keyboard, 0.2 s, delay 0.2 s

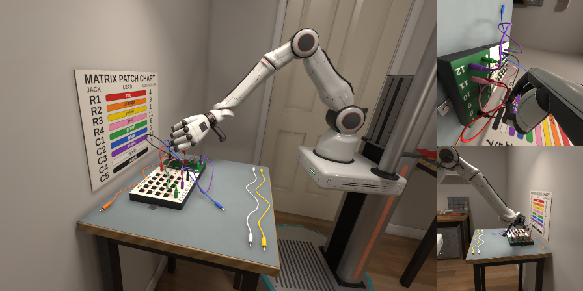R -178 307 770, -87 49 0, -2 -3 -100, 0, tips 25 53 154, 27 77 156, 9 64 87, -14 62 78, -32 60 71. Base. Camera 413, 3 34 94, 100 -9 0

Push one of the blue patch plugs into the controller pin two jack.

> f13 ring -1 0 1
